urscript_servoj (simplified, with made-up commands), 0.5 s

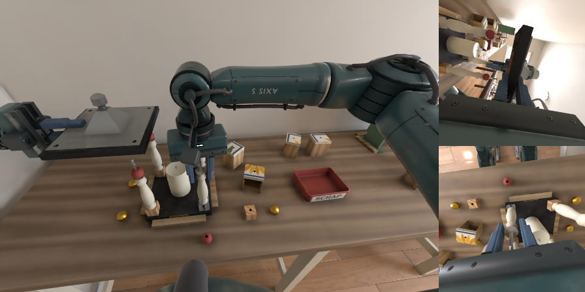R joints 101 17 -91 102 -79 90 -101, 392 -1 148, -1 1 -100, -11 99 1, 31. L joints 107 68 -120 86 11 76 -14, 463 246 249, -1 -100 -1, 0 -1 100, 16. Torso joints 318. Base. Head -7 39. Camera 115 -10 457, 77 -9 -63, -12 -99 0
right: servoj([1.7639, 0.2914, -1.5834, 1.7738, -1.3755, 1.5703, -1.7701])
right: rq_move(182)
left: servoj([1.8661, 1.1904, -2.1020, 1.4995, 0.1853, 1.3210, -0.2501])
left: rq_move(218)
set_torso([0.318])
set_base([0.000, 0.000, 0.0000])
set_head([-0.1221, 0.6801])

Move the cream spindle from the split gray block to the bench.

right: servoj([1.7791, 0.2901, -1.5687, 1.7660, -1.3576, 1.5883, -1.7735])
right: rq_move(215)
left: servoj([1.8639, 1.1915, -2.1007, 1.5008, 0.1907, 1.3220, -0.2531])
left: rq_move(228)
set_base([0.000, 0.000, -0.0001])
set_head([-0.1202, 0.6796])
